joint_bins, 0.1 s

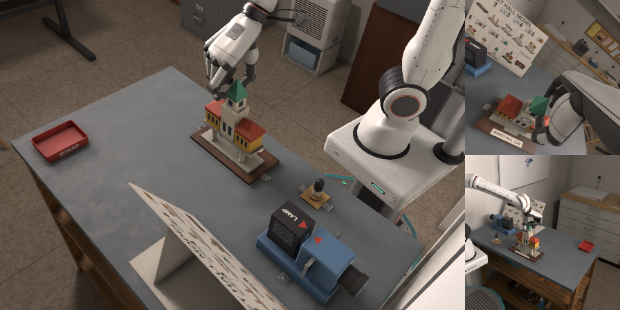R joints 49 -8 118 23 63 -91, 451 -252 209, 1 2 -100, 99 11 1, 29, tips 23 31 155, 23 101 157, 9 62 106, -14 57 94, -30 55 85. Torso joints 429. Camera 964 373 849, -44 -52 -73, -80 60 6

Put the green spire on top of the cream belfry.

128 126 121 122 136 132 55 128 128 128 128 128 128 128 128 128 128 128 128 128 128 128 128
